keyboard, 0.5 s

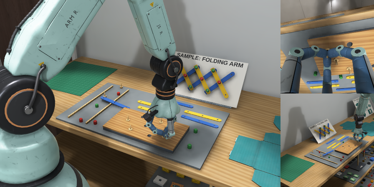R 71 565 756, 0 100 0, -35 1 94, 1, tips 0 -8 132, 8 4 132, -8 4 132. Base. Camera 618, -1 47 88, 100 1 0

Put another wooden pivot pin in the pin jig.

> a43 f7 w27 x1
